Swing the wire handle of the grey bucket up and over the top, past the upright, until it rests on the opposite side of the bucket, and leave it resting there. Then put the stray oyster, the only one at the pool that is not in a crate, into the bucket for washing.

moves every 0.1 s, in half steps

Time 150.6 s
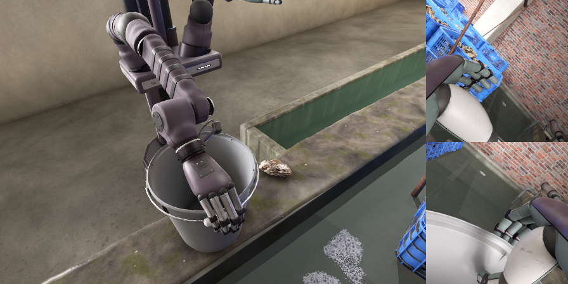C540 R501614324517595474552469420042t515513640i521570641m504570640r487571636l473574621e440542439 L534528461489508401401509512114t515524637i521391641m504391641r487390636l472389618e507475591

hold
hold
Rt500502500
hold
R498496502t499496500i500506500m500506500r500506500l500506500
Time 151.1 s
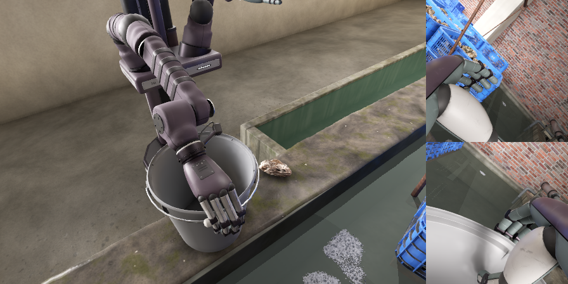C540 R501615324517595474552469420042t515513640i521570641m504570640r487571636l473574621e440543439 L533528461489508401401509512114t515524637i521391641m504391641r487390636l472389618e507475591

R497476504t499482499i500518500m500518500r500518500l500515500
R495450505t500472498i500522499m500520500r500518500l500519500
R495416509t500480499i500517500m500516500r500516500
R493398517t500493500m500508500l500508500
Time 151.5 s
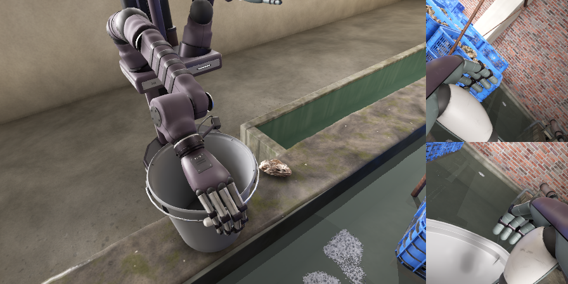C540 R500608324517595474551469420087t515489639i521591640m504590641r487590636l473592621e440537439 L533528461489508401401509512114t515524637i521391641m504391641r487390636l472389618e507475591

R495392532499500494500t500502501i500502500l500504500
R501402551498502488500
R522430568498506475500
R545460579499510465500
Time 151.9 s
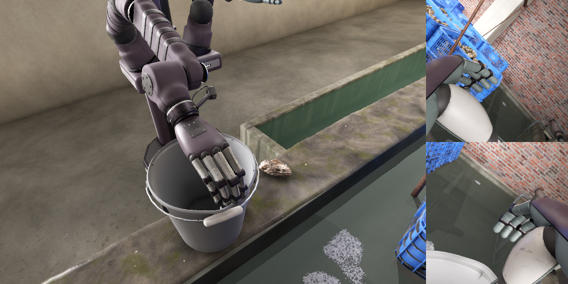C540 R501592331523593472548464420088t515490640i521593641m504593641r487593636l473596621e438519446 L533528461489508401401509512114t515524637i521391641m504391641r487390636l472389618e507475591

R561484578498512457500
R568490571498512455500
R569492565498512455500
R572492563499510453500e539496534
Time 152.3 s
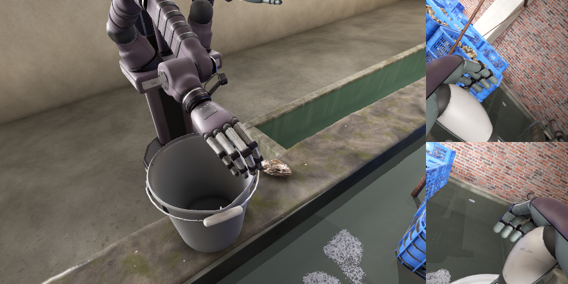C540 R514589343544584469532453418088t515490640i521593640m504593641r487593636l473596621e445513455 L534528461489508401401509512114t515524637i521391641m504391641r487390636l472389618e507475590

R572494561501508454500
R574494561501508454500
R576494564503508454500
R579496568505508454500
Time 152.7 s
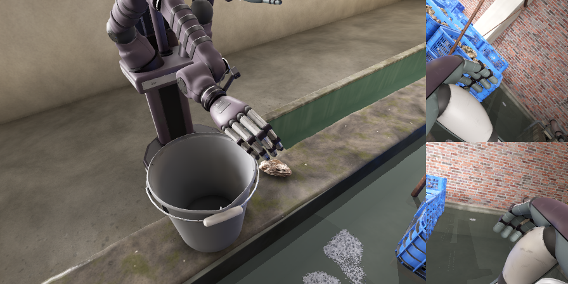C540 R526588352561572466516447417088t515490640i521593640m504593641r487593636l473596621e451513459 L533528461489508401401509512114t515524637i521391641m504391641r487390636l472389618e507475591

R582496575509508455500
R585498583515510456500
R581498593520512460500
R578502604525514467500e541496549
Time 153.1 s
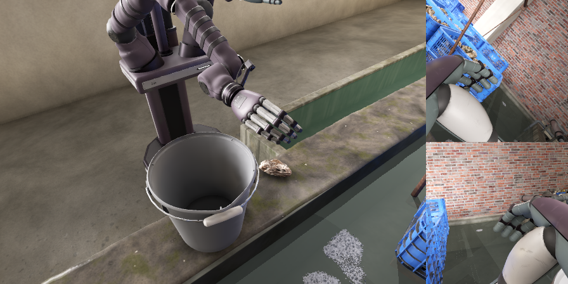C540 R541586365576555466497450413088t515490640i521593640m504593641r487593636l473596621e456514463 L534528461489508401401509512114t515524637i521391641m504391641r487390636l472389618e507475591

R565512609531518480500
R549522608538520491500
R530540599540522504500
R513556589538522514500
